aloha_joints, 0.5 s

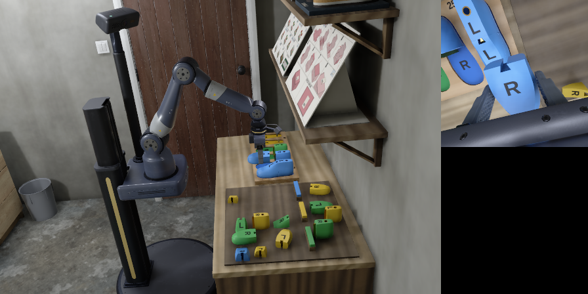R joints 9 36 82 0 62 -6, 529 -77 136, 0 0 -100, -6 -100 0, 64. Torso joints 498. Base. Camera 440 -1648 1005, -5 89 -45, 99 0 -10
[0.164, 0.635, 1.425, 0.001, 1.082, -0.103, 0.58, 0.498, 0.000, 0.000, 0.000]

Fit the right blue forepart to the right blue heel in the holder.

[-0.033, 0.693, 1.326, 0.005, 1.122, 0.042, 0.49, 0.498, 0.000, 0.000, 0.000]
